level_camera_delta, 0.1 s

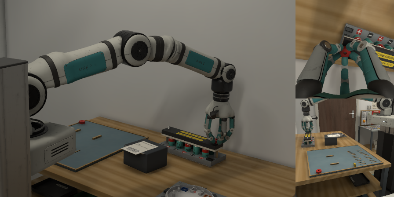R 280 546 1523, 0 100 0, -22 0 98, 22, tips 0 -19 146, 19 -7 146, 12 16 147, -11 15 146, -18 -6 147. Base. Camera 644, 1 26 97, 100 -4 0

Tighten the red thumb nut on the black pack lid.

R499500501500552500485t500510495i487507492m491488492r508489493l514504492 B500500500
